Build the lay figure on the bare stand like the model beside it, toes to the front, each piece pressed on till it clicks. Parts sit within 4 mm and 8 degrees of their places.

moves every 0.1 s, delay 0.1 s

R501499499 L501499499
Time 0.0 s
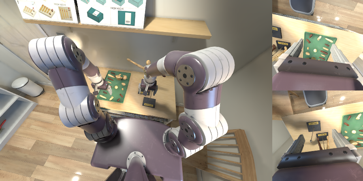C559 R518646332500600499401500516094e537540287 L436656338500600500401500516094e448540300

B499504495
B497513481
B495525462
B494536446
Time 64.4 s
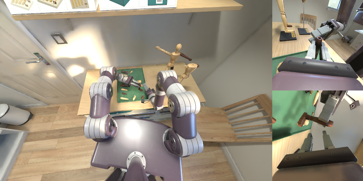C559 R518672367463518591456410499035e538594323 L507672364591513461461498408019e454607345

R475501505510481480500 L466464475485500507500
R469502505514475474500 L467464473485499507500
R467501505518472471500 L473469475487499506500
R468501504522470470500 L478474479489499505500
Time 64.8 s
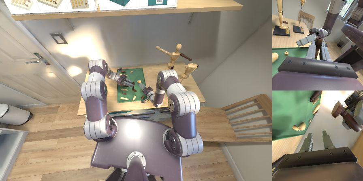C559 R508673370446518582437426474035e540594324 L492657355591514460464475410019e445590341

R471501503524471471500 L484480484492500504500
R474501501525472473500 L489486488494500503500
R477500501526473475500 L494492492
R480501500526474476500
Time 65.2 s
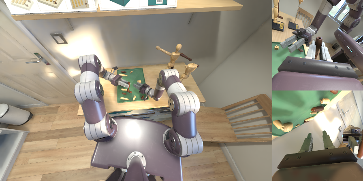C559 R497674372426520564433464435035e541594325 L485649349590515460467463413019e440581336

R483501500527475477500
R483502500529475478500
R484502500532473478500
R484502500533472478500 L501499499
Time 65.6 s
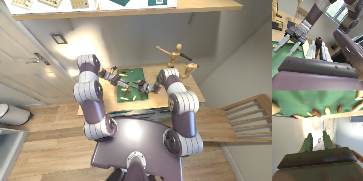C559 R487674372413528540465521409035e541593326 L484648348590514460468461414019e440580336

R485502500535471478500
R486502501536471480500
R488503501536471481500
R489503502536470481500
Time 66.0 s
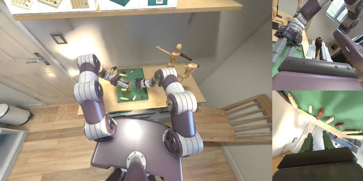C559 R481676373411541520514567427035e538593326 L484648348590514460468462414019e440580336

R490503503536469482500
R491503503536469483500
R491504504536468484500
R492503505535468484500
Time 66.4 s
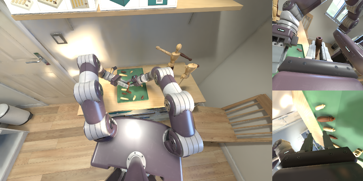C559 R476678374418557507555582485035e534593326 L484648348590514460468462414019e440580336

R492504505534467484500
R492503506534466484500
R493504507533465485500
R493504507532464486500
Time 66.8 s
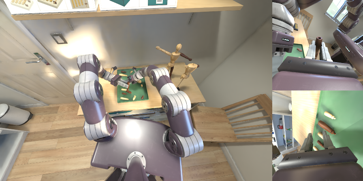C559 R472680377431572502563558552035e528593325 L484648348590514460468462414019e440580336

R494504507529466487500
R495503506526470488500
R495503505521475490500
R497505504515481492500
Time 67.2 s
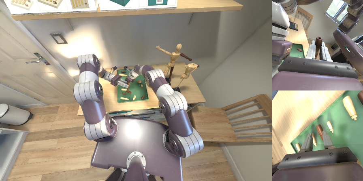C559 R469682381445583505533517593035e523595324 L484648348590514460468462414019e440580336

R499511502508490496500
R500515500503496498500
R501511499
hold
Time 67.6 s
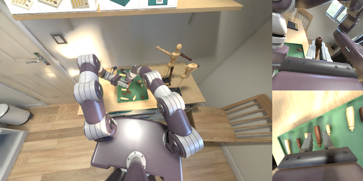C559 R468686382450586507515501599035e520599324 L484648348590514460468462414019e440580336

R501499499
hold
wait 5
R502499498
hold
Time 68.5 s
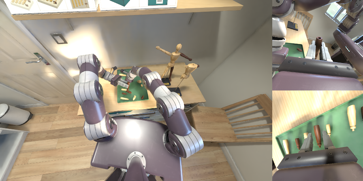C559 R468687382450587507515501599035e520600324 L484648348590514460468462414019e440580336

hold
hold
R497506499501500501500
R494514498501501502500
R492518498
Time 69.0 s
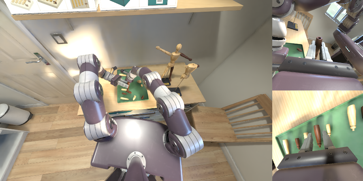C559 R468688382450586507515501599035e520600324 L484648348590514460468462414019e440580336

R491517499
R493512500
R496507500
R499502500
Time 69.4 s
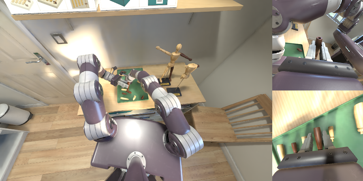C559 R465696382449586508516501599035e518608324 L484648348590514460468462414019e440580336

R500500499
hold
hold
R501499499500500500465
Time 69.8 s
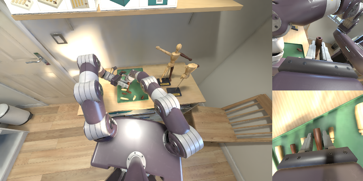C559 R464697382449586508516501599035e518609325 L484648348590514460468462414019e440580336

hold
hold
hold
R501497498 L501498499499499500500
R502487498 L504497501496497501500
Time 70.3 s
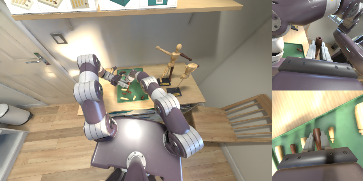C559 R464697382449586508516501599023e518610325 L484648348590514460468462414019e440580336

R503476498499501501500 L507495503491494501500
R503471499496504503500 L509492505486490500500
R503475499492509505500 L511491506483488500500
R503479500485515510500 L512490509479486499500
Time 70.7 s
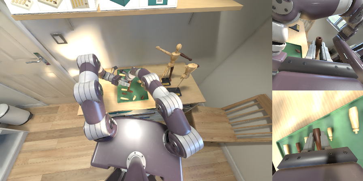C559 R465688382447585507520505598023e519603324 L487646350594510468477448418019e440580335

R504481502479521514500 L513489510475485498500
R505481503473525518500 L513488511473485497500
R505478504470527521500 L513488511472485497500
R505477504469526523500 L512489512471486496500
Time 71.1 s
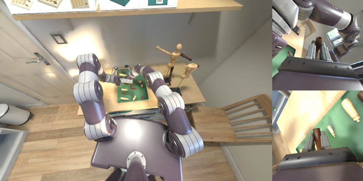C559 R466680384431573500544541579023e524601327 L492641355599499486490422438019e441579335

R505476505468525523500 L510489512471486495500
R506475506467523524500 L508490512471487494500
R508475506467521525500 L507490512471487493500
R509474507468518526500 L507491512472488492500
